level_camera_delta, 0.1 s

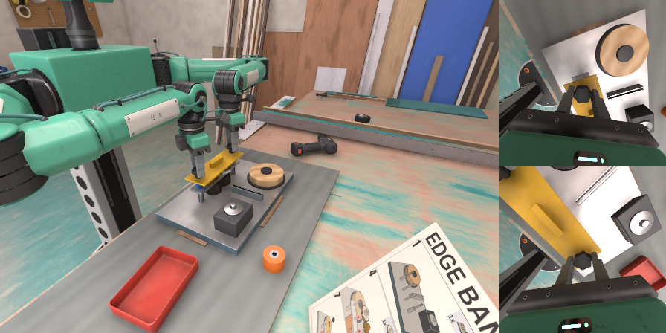R -150 365 597, 0 100 0, 53 0 -85, 34. L -63 365 755, 1 100 0, 53 -1 -85, 34. Base. Camera 1317, 0 51 86, 100 1 0

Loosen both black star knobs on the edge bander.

R498500501499493500515 L497500501499493501515 B500500500
